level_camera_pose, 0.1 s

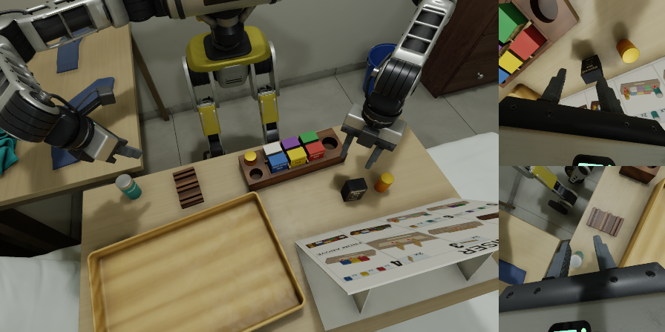R -286 493 348, 25 91 35, 81 0 -59, 37. L 222 568 356, -10 98 -15, 85 0 -52, 50. Base. Camera 1471, -4 86 51, 100 5 0
R429623337525591535581500441037 L555642339490598485585500448050 B500500500

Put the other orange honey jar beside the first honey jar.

L568644336492599485587500451050
